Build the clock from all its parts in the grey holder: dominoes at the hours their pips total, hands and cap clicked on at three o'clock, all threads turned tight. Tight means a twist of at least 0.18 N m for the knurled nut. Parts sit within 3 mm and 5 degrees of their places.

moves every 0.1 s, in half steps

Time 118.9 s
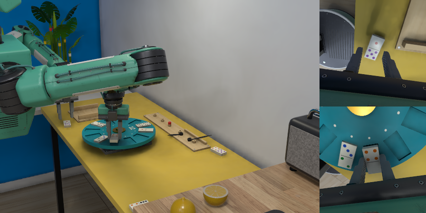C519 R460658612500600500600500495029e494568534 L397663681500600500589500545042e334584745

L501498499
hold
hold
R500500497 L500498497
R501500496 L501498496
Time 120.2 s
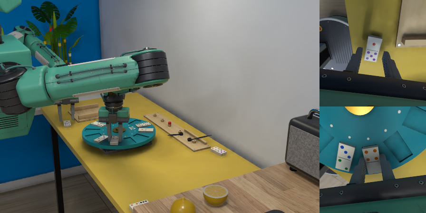C519 R460661612500600500600500495029e495569535 L398666681500600500596500529042e335585745

L499516499
L499520499
L499522499e510506498
L499514499e508502500
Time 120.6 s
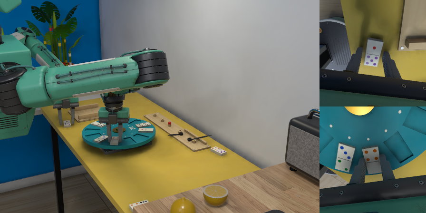C519 R460661612500600500600500495029e495570535 L398671681500600500596500528042e337587745

Le507498498
hold
hold
R499500499500500500513 L499498499500500500474
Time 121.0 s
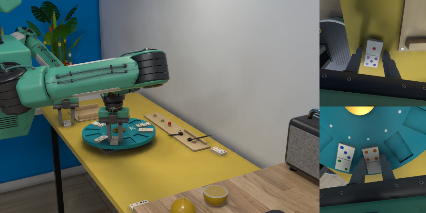C519 R460661612500600500600500495029e495570535 L398671681500600500596500528042e337586745

hold
hold
hold
R500496497 L500496497
R499482496 L500484497
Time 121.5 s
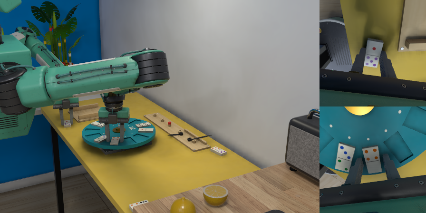C519 R460660612500600500600500495042e495570535 L398670681500600500596500528029e337586745

R503468497 L503468494501496499500
R531466499500492500500 L514454477501476499500
R564472500500486500500e497488472 L530446454500452500500
R589484500501482501500e497492469 L545446435501434501500
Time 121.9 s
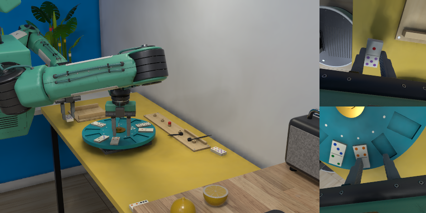C519 R469654612500600500600500502042e494567531 L402661675500600500587500550029e342583745

R600492499503480500500e498506473 L554452424501424501500
R605496501501480499500e501512476 L558466414500420500500e632484472
R602498501501480499500e501514487 L559480410499420499500e634492462
R602498501500478500500 L560492411499420499500e629500452
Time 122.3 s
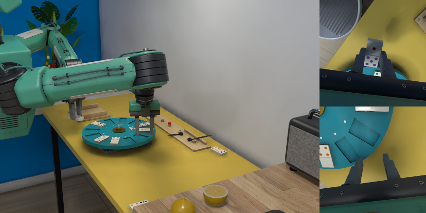C519 R491654612500600501599500517042e494568525 L415655657500600500545500589029e370580739

R605498501499478499497 L560498411500420500500e622508448
R603498502500480497500 L562500410500422500500e615512441
R603498502501480499500 L560500411499422499500e605512431
R603500502501478499500 L558504414500426497500
